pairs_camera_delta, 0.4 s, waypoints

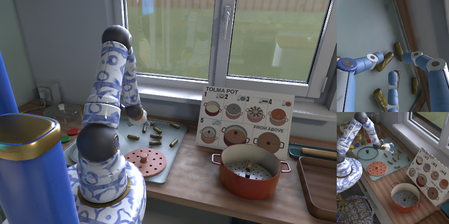R -147 46 1280, 0 22 97, 87 -48 11, 37, tips 0 -27 147, 22 13 147, -23 13 147. Base. Camera 702, 1 -89 -45

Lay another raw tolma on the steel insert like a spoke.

position x=+18 y=+20 z=+40 rotation rx=+0.0 ry=+0.5 rz=+0.2 grip=-1 index index_x=+0 index_y=+0 index_z=+0 middle middle_x=+0 middle_y=+0 middle_z=+0
